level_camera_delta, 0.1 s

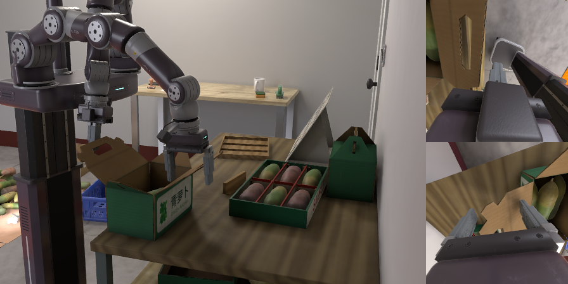R -51 420 1169, 8 100 2, -92 6 38, 94. L -353 416 1419, -7 99 -15, -93 -1 38, 0. Base. Camera 599, 0 27 96, 100 -2 0

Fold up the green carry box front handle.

R505501518500500500500 L504521500500500500503 B500500500
